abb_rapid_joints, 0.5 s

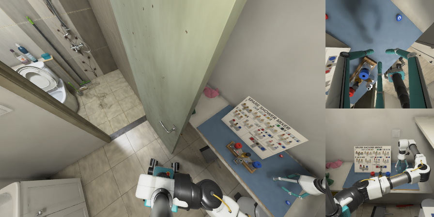R joints 83 124 -76 83 -85 96 3, 152 -742 991, 0 1 -100, -75 67 0, 44, tips 0 -28 199, 24 14 200, -24 14 200. Torso joints 317. Base. Camera 92 -2 1827, 50 8 -86, 15 -99 -1
MoveAbsJ [83.4,123.6,-75.9,83.3,-84.9,96.0,2.5], vmax, fine, tool0;
g_MoveTo 43.5;
Set_thumb [0.0,-28.4,199.5];
Set_index [24.1,14.1,199.7];
Set_middle [-24.3,14.3,199.8];
Set_torso [316.9];
Set_base [0.0,0.0,0.0];

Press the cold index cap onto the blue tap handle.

MoveAbsJ [86.4,124.0,-86.1,62.4,-85.7,89.6,-19.6], vmax, fine, tool0;
g_MoveTo 43.8;
Set_thumb [0.0,-28.7,199.5];
Set_index [24.4,14.3,199.7];
Set_middle [-24.2,14.0,199.6];
Set_torso [317.9];
Set_base [-0.2,0.0,0.0];
